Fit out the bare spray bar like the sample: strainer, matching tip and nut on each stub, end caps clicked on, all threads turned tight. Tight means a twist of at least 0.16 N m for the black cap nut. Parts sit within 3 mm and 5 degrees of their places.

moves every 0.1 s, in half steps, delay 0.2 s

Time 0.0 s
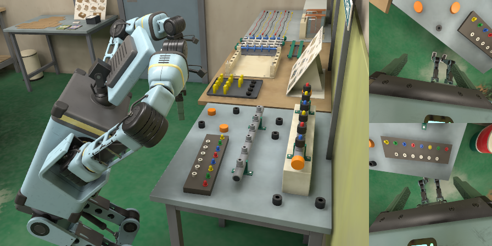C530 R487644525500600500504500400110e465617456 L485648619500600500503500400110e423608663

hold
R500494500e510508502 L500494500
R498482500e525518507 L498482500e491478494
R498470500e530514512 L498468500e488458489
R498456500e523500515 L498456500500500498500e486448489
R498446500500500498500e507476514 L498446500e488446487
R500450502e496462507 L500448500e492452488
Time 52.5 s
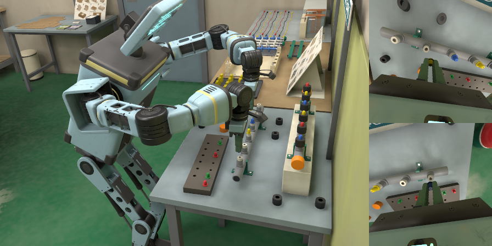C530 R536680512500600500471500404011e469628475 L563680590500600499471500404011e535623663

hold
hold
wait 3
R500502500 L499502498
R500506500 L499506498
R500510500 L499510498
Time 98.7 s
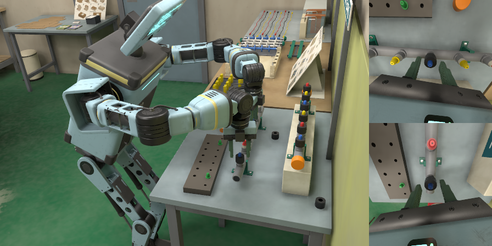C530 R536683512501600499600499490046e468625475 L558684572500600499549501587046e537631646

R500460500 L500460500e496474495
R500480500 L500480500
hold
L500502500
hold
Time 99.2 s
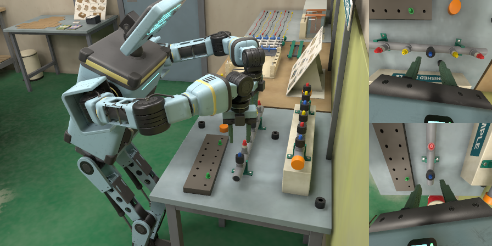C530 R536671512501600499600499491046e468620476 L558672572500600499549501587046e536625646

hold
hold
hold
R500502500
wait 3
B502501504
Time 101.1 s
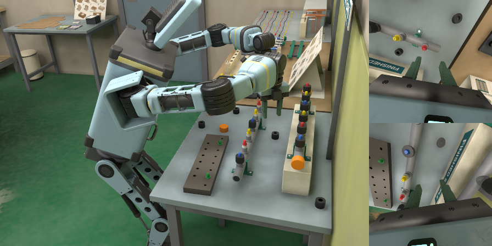C530 R575672556501600499598499521046e522621502 L578672620500600499521501598046e534625684

hold
hold
hold
hold
hold
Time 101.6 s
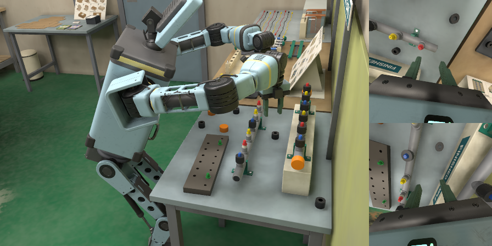C530 R575671556501600500598499522046e521621501 L578672620501600499520501598046e534625683

hold
R476500484502506498500 L474502498500488500500
R452500467504512494500 L444508495500476500506
R437500445506516492500 L418512491500462500500
R431500429508522490496 L404518489500450500500e490496532
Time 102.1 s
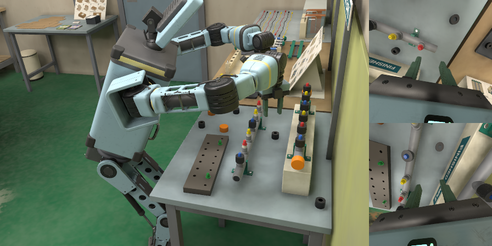C530 R572672554502600500598498518046e517621495 L574672620501600499514501599046e533625686

R435502419512526490500 L400526489500438500500
R443504413514528490500 L400530489500432502500
R453506407514530490500 L400534489498430502500
R463506402514530488500 L400536489498426502500e498504506
R473508402516530488500 L402540489500426502500e502502498
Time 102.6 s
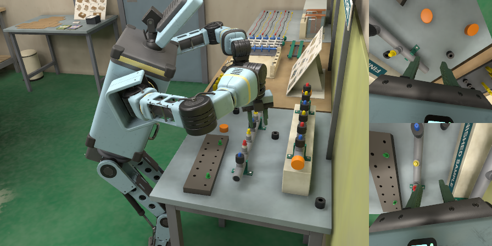C530 R555672533514599509599487495042e493626470 L548679617501600499462501593052e532626693

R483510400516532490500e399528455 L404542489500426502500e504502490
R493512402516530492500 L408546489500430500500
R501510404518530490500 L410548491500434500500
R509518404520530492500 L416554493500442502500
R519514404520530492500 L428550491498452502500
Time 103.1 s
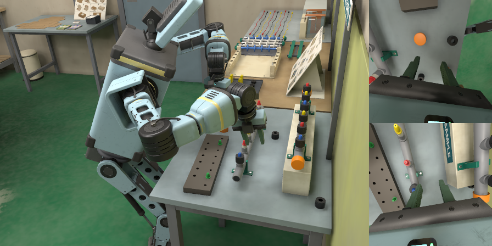C530 R550675507528594518591480464042e466634458 L522691614502600499412502548052e533628689

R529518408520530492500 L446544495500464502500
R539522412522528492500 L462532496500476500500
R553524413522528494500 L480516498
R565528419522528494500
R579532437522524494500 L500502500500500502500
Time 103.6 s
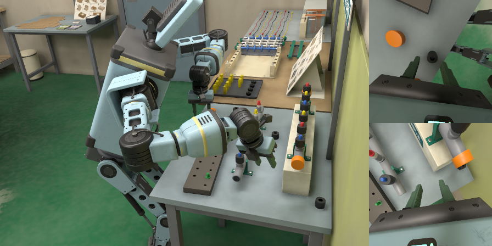C530 R557680481541587527576484437042e459637457 L506702613501600499401501515052e535635683

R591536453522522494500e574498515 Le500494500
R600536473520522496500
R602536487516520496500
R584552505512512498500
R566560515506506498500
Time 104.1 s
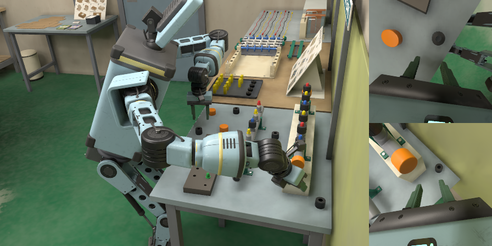C530 R581689467552579534559496419042e480638462 L506702613500600499401501515052e535634683

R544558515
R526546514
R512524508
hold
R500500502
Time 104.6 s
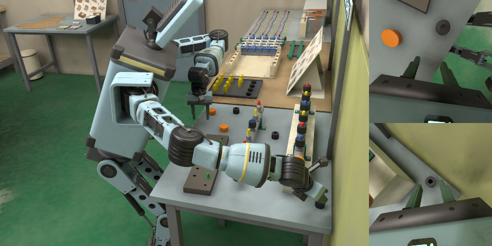C530 R594702469554577535555499417042e492644468 L506702613500600499401501515052e535634683

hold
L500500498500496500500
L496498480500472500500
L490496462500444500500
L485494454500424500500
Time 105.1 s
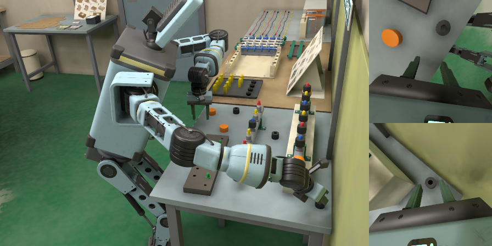C530 R595703470554577535555499417042e492644468 L505702611500600499400501506052e535634681

L485494452500414500500
L487498454500410500500e503502444
L487500454498412500500e501502448
L487504458498428500500e499506454
L490508468500448500500
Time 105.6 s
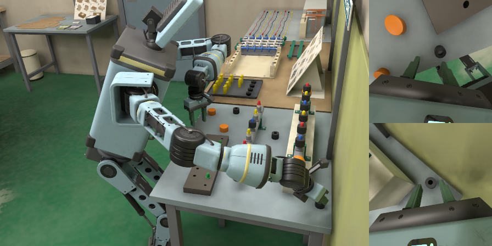C530 R595703470554577535555499417042e492644468 L502701598501600500425500434052e537636666

L494506482500472500500
hold
R500500500
hold
hold
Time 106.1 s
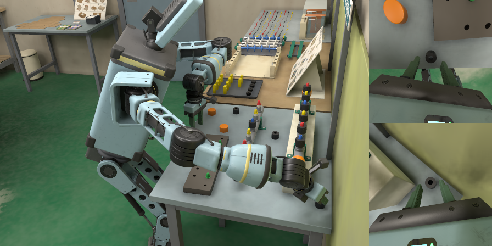C530 R595703469554577535555499417042e492644468 L500702594501600500444500417052e537637661

R502504502 L500504500
R504506504 L500510500
R504508506 L500512498
R504510506 L500510498
R502510504 L500510500
R504508504 L500512500
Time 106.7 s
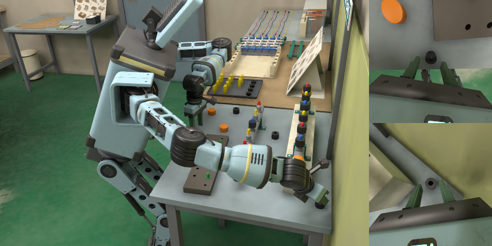C530 R595704470554577535556499417042e493645469 L500704594501600500443500418052e537638660

R504508504 L500512500
R504510504 L500510500
R504510504 L500510500
R504508504 L500510498
R504508504 L500510500
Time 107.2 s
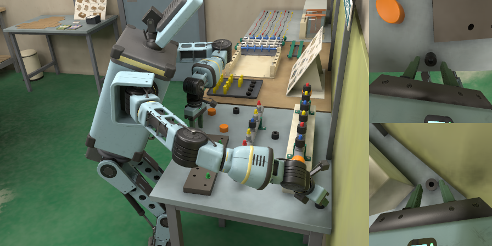C530 R596707471554577535555499417042e494646470 L500707594501600500443500418052e537640660

R504510504 L500510500
R504510504 L500512500
R504510502 L500512500
R504508502 L500510500
R504508502 L500510500
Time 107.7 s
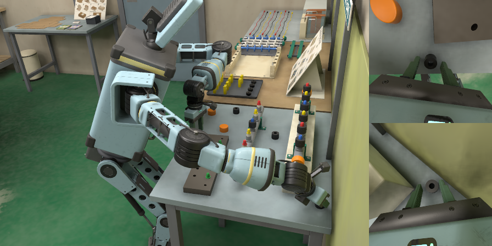C530 R597709473554577535556499417042e496648471 L500710593501600500443500418052e537642660

R502506502
hold
hold
hold
R500500500500500500480 L500500500500500500470
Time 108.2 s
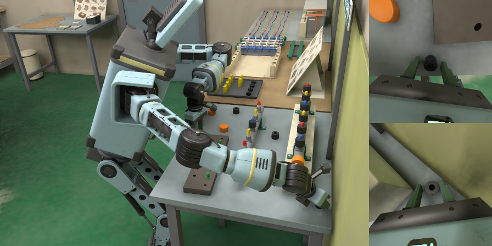C530 R598711473554577535555499417042e496648472 L500712593501600500443500418052e537643660

hold
hold
hold
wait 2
R498496498500500500490 L502484500500496500500
R494490494 L504458500500488500490
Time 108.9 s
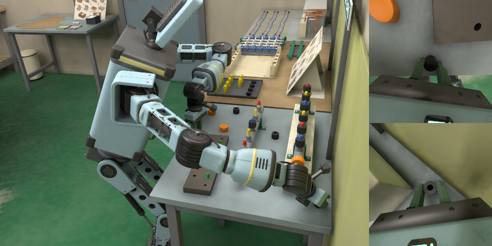C530 R598711473554577535555499417030e496648472 L500712593501600500443500418030e537643660

R488486488 L518434500500472500500
R486484488 L540422500500450500500e502452526
R486480488 L562420499500428500500e500450532
R486478486 L578428499500416500500e498458534
R482476484 L586438499500410500500e496464528
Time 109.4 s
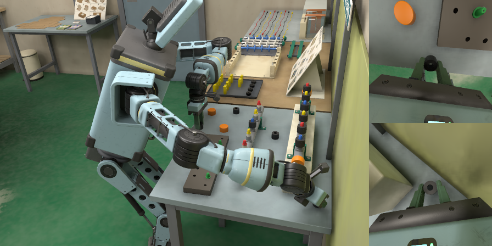C530 R595707471554577535555499417030e493646469 L506697593501600499470500405030e537633665

R478474480 L592446499500404500500e496470524
R474472480500496500500 L596452497500400500500e496472518
R466474480500492502500 L600458499500400500500e496476508
R456472483498490502500 L602464499500402498500e496478502
R446468489496486504500 L602470499500406498500e496478494
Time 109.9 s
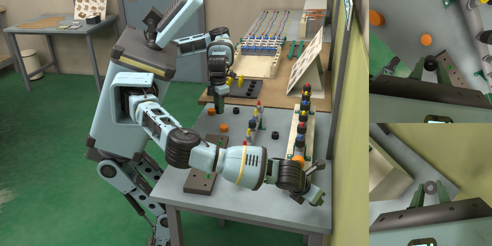C530 R589700466553577536557499418030e486643465 L531681593500600500556500417030e536625670

R438464499496482504500 L600478499500414498500
R432460511496478504500 L598484499500426498500
R428458527496474504500 L584494499500442498500
R427456543498472504500 L564502499500460498500
R429460555498470504500 L538508500500480498500
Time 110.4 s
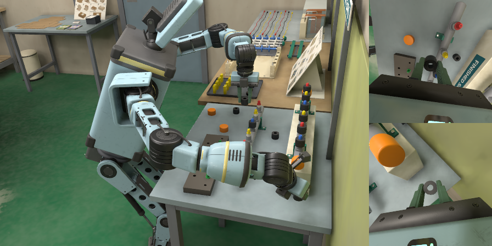C530 R573691466545580541570498428030e472639460 L559674593500600500599500483030e535622666

R435464563498468504500
R443466569500468504500 L502502500500498500500
R449470573500468504500 L500500500
R453474577502468502500
R457476581502468502500
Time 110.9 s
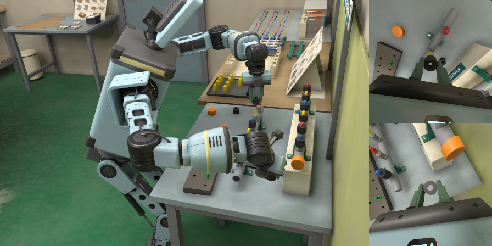C530 R555681482529582549587499451030e461638458 L566675593500600500600500498030e535623664

R463478584504468502500
R469480588506468500500
R473484594506468500500
R477486602506470500500e530490504
R487492602506472500500e540486506
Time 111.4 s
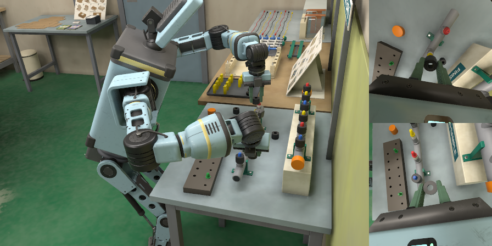C530 R544675505513581558598500479030e463637458 L566675593500600500600500498030e535623664

R499496600508476498500
R507502586508480498500
R513504562506486498500
R510504538502492500500
hold
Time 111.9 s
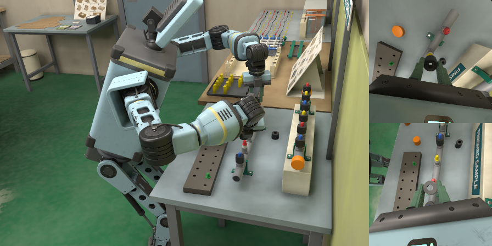C530 R543674530499577563600499502030e475635461 L566675593500600500600500498030e535623664

R500500502
hold
hold
R500520500 L500520496
R500540500 L500540492
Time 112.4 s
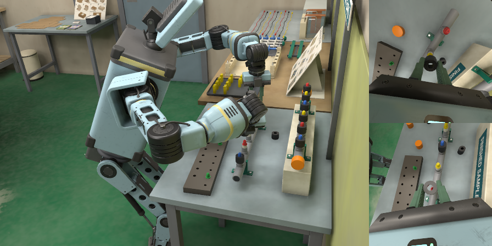C530 R543674533498577564600499504030e477635461 L565675593500600500600500498030e535623664

R500546500 L500546494e502518498
R500540500 L500540498e502514500
R498532500 L500534500e502514500
R498526500 L500528502
R500518500 L500520500
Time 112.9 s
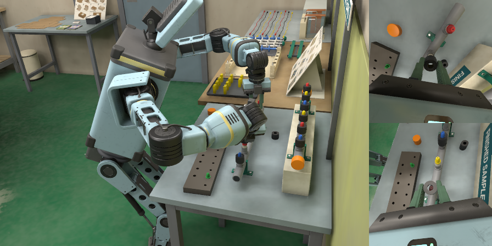C530 R543684534498577564600500504030e477638461 L565685591500600500600500498030e536628663

R500516500 L500516500
R500512500 L500512500
R500510500 L500510500
hold
hold
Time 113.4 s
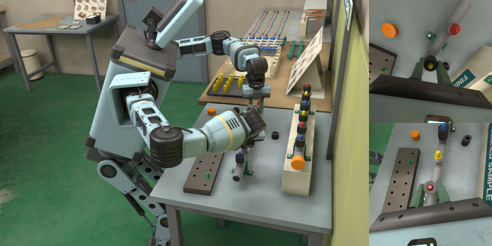C530 R543688534498577564600499504030e477639461 L566689591500600499600500498030e536630663

R500502500500500500510
R500502500500500500509
hold
hold
R500500500494498500500
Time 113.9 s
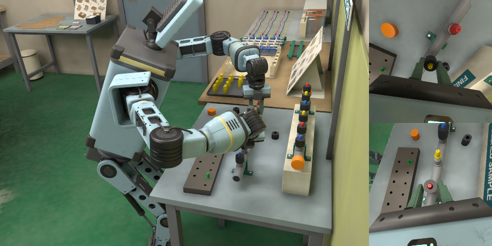C530 R543689533498577564600499504039e477639461 L566689591500600500600500498030e536630663

R500502498470484496500
R500502496446466493500e562468527
R500500496444434487500
R500500496456404483500
R500502494466392480500
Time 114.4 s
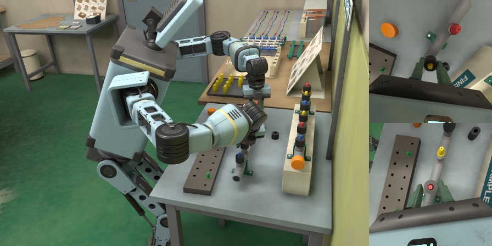C530 R543689533492591540597498523039e488634466 L566689591500600499600500498030e537630663

R500500494474390476500e536480526
R502500496480388470500
R502500500486388468500
R500502500494390480500
R502500500500390494500e496502496
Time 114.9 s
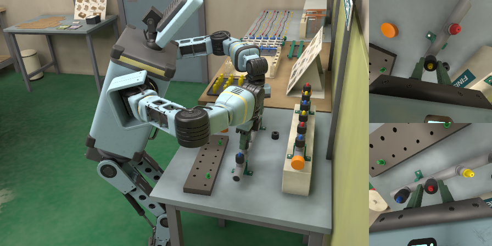C530 R544689532495600502529500596039e496631472 L566689591500600499600500498030e536630663

R502500500500390500500
R500500500500388500500
R500500500500388500500e500498502
R498500500500388502500
R500500500500388502500
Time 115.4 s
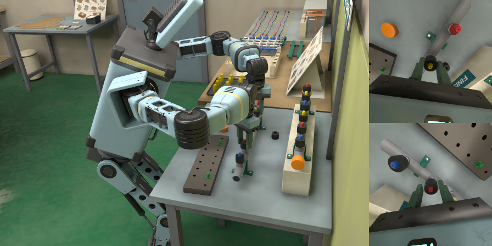C530 R544690532501600499431501573039e496631471 L566689591500600499600500498030e536630663

R500502500500388502500
R500498500500388500500e502498502
R500500500500388500500
R500500500500388500500
R500500500500390500500
